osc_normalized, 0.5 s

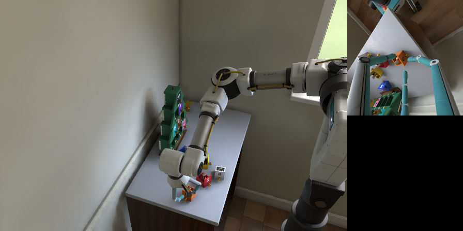R 468 32 853, -5 -30 -95, 93 33 -15, 47, tips 0 -37 200, 13 8 200, -33 19 200. Base. Camera 210 758 1912, 29 -71 -64, -93 -37 -1

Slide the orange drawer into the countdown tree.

[-0.009, -0.050, -0.230, 0.000, 0.000, 0.000, 0.46, 0.000, 0.000, 0.000, 0.000, 0.000, 0.000, 0.000, 0.000, 0.000, 0.000, 0.000, 0.000]
